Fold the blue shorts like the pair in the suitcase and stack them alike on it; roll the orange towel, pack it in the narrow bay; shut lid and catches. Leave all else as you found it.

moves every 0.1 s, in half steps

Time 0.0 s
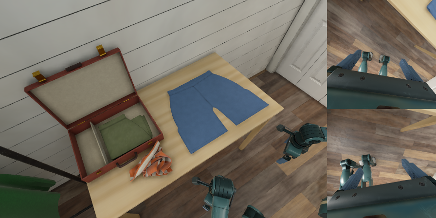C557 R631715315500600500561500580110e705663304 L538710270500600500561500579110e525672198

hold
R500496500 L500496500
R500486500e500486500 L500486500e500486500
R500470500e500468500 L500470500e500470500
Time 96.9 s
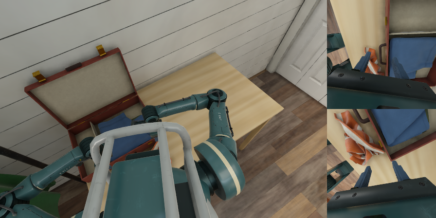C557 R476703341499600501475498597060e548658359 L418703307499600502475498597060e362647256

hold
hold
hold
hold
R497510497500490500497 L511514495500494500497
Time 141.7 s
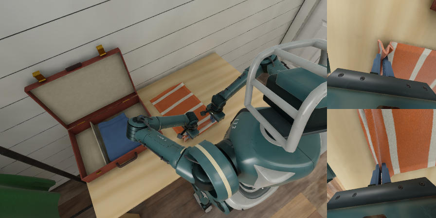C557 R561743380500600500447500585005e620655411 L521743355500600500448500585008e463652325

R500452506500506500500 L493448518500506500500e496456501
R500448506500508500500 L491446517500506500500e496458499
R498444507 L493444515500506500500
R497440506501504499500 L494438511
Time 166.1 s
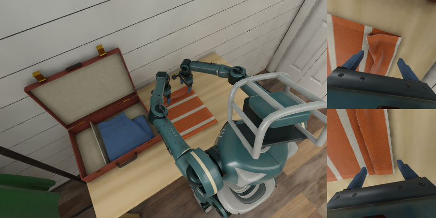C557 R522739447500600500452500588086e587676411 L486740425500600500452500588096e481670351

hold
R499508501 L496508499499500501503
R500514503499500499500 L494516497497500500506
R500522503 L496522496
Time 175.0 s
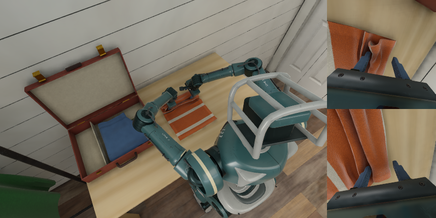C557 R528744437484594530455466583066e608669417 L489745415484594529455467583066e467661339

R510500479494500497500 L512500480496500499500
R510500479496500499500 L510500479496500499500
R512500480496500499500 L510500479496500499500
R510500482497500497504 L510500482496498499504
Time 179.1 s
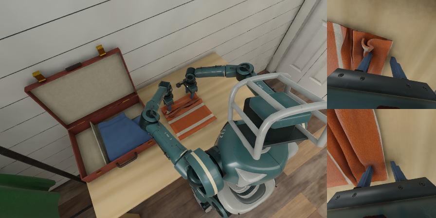C557 R529748437500600500452500587049e598675415 L489749413501600500452501588050e471669344

hold
R500508503503502500497 L496510501501500501497
hold
R500508503501500501497 L496510501501500501497
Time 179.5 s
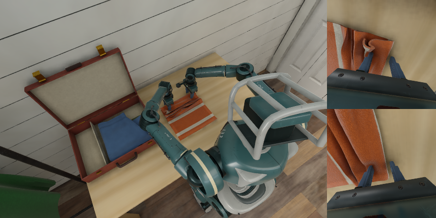C557 R529748437500600500452500588044e598675415 L489749413501600500452501588045e471669344

hold
R500508503500500500497 L496510501501500501497
hold
R500508503501500499497 L496510504501500501497
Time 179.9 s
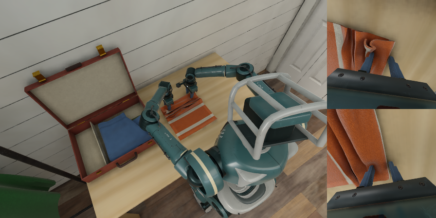C557 R529748437500600500452500588039e598675415 L489749413501600499452501588039e471669344

hold
R500508503501500501497 L497510503503500503497
hold
R499508504500500500497 L496510501501500501497
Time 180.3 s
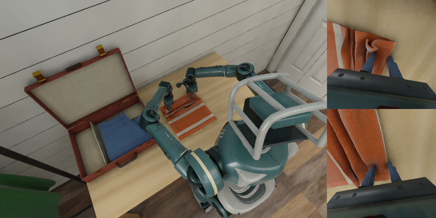C557 R529748437499600500452500588033e598675415 L489749413500600500452500588034e471669344

R499508504501500499494 L496510501501500501494
R499508504501500499494 L496510504501500501494
R499508504501500501494 L494508506501500501494
R497508506500500500494 L494508506501500501494
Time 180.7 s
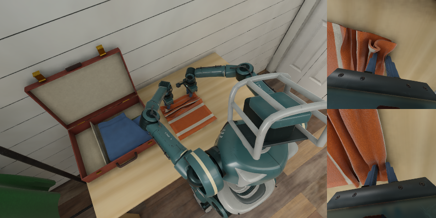C557 R529748437499600500452500588023e598675415 L489748413500600500452501588023e471669345

R498508507500500500494 L493508507501500501494
R497508508500500500494 L494508508501500501494
R497506508500500500494 L494508508500500500494
R497506508501500499494 L494506508500500500494
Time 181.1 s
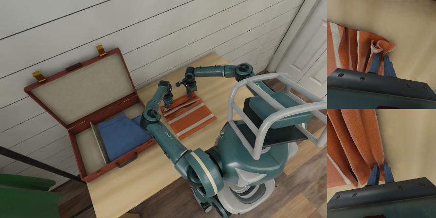C557 R528748438500600500452500588013e597676414 L488748415500600499452501588013e472670345

R497506508501500499495 L494506508501500501495
R497506508500500500496 L494506506501500501496
L494506506
R497506506500500500497 L496506504500500500497
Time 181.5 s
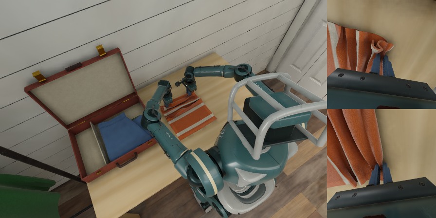C557 R527747439500600500452500587007e596676414 L487748416500600500452500588009e473670346

R498504507 L496504504
hold
hold
R500504503503502500497 L497506500501500501497
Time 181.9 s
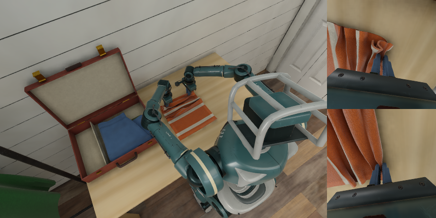C557 R527747440500600500452500588006e595676414 L487748416500600500452500588008e473670346

hold
R501504501500500500500
hold
hold
hold
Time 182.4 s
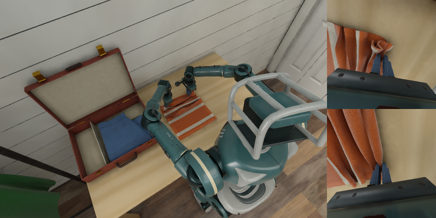C557 R527747440499600500452500588006e596676414 L487748416500600500452500588008e473670346

R500500506 L496500504
R498494507 L494494506
R497490511 L493490510
R497488511 L491488511
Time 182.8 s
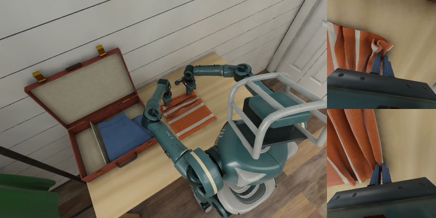C557 R527746441500600500452500588006e595676414 L486747417500600500452500588008e473670346

R496490513 L490490513
R494494514 L490494515
R491496517 L490496518
R490498521 L487496521
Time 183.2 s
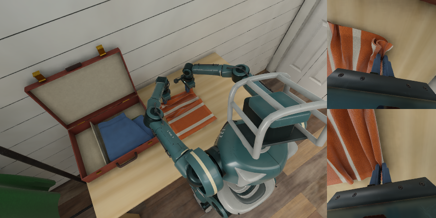C557 R525744444499600500452500588006e592676413 L484745421500600500452500588008e476671348

R487498524 L484496524
R487498524 L485498525
R488498525 L485498525
R490498524 L487498524
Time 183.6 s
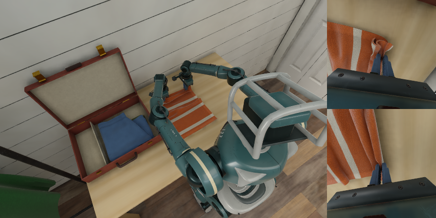C557 R522744449499600500452500588006e586678410 L481745426500600500452500588008e482674352

R491498522501500499500 L485498522
R491498520 L488498520
R491498517 L490498515
R496500513 L491498511
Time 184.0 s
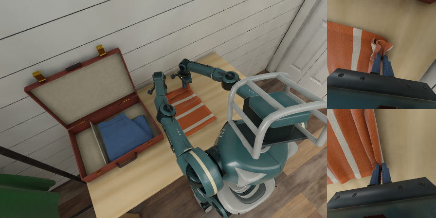C557 R520743453499600500452500588006e578679405 L479744430500600500452500588008e490678356

R498500507
R500500503
hold
hold
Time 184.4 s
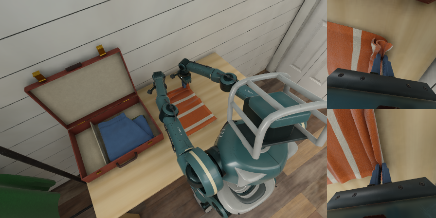C557 R520743454499600500452499588006e575680403 L479744430500600500452500588008e494679357

R501494501506500503500 L499494501504500504500
R503488500510500504500 L499488499510500507500
R506482497513500507500e566466539 L500482494514500509500
R506480492517500509500 L502482490517500509500
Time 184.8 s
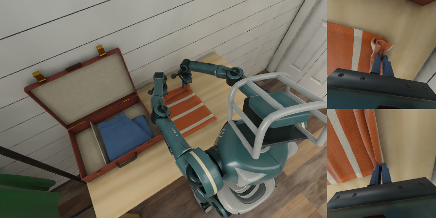C557 R520741453496600508452491587006e584676409 L479742430495600508452491587008e484673353

R509480489518500510500 L503480489518500510500
R509484489518500510500 L504484487518500510500e455454465
R509488489520500512500 L506488486518500510500
R509492486520500512500 L506492483521500510500
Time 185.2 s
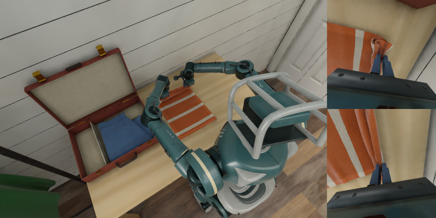C557 R522738451488597521453476585006e596670414 L480739428488597521453476585008e474664346

R512494483520500512500 L507494482521500510500
R510494482520500512500 L509496480520500512500
R510494482520500512500 L509496480520500512500
R512498480520500512500 L509498480520500512500
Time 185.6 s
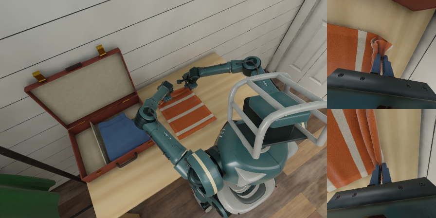C557 R524737447481592535456460581006e604666416 L482738424481592535456460581008e469658341

R512500480521500510500e525482503 L510502479520500512500e483488480
R512506480521500510500e521484502 L510506479520500512500e481500480
R512506480520500512500 L509508480521500510500
R513510479518500510500 L509508480521500510500
